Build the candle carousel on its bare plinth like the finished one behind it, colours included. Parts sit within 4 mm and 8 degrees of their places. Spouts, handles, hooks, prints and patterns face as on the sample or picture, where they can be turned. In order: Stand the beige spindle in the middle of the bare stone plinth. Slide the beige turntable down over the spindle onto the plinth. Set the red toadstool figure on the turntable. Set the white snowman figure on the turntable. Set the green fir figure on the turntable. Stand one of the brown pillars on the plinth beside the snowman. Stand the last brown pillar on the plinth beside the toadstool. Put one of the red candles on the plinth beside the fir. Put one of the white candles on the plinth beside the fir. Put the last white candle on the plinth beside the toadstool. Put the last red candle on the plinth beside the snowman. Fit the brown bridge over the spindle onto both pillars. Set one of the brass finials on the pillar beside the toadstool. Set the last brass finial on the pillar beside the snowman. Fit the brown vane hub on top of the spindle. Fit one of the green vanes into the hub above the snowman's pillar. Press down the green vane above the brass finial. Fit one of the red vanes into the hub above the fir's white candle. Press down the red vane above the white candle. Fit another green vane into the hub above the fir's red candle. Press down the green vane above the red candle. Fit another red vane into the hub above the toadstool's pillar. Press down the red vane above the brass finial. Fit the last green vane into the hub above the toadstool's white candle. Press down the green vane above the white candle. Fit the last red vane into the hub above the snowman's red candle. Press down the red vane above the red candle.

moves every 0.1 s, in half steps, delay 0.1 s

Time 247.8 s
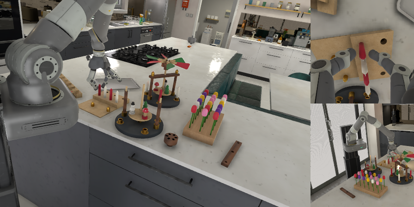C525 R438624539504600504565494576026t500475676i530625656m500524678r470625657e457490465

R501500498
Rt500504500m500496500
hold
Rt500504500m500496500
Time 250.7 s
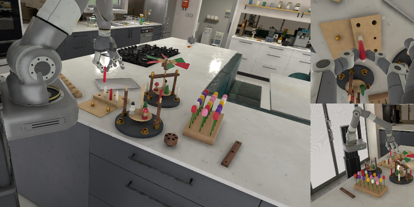C525 R447594534504600505566493575007t500484674i530594676m500514677r470599675e454476445

R584468449
R587474449499502502500
R590480448
R590488448
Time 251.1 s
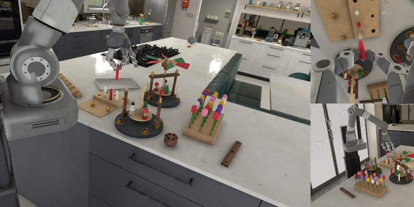C525 R466587522504600505566494575007t500484674i530594676m500514677r470599675e455471432

R588492447498502499500
R589498445
R589504445e523504472
R591512446
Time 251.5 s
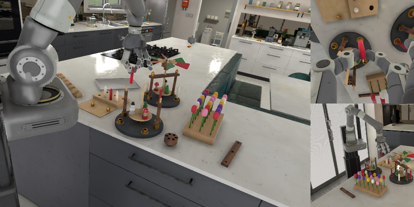C525 R486585511504600505567494574007t500484674i530594676m500514677r470599675e456469425

R590518448
R586526450
R583536451500502500500
R577552454
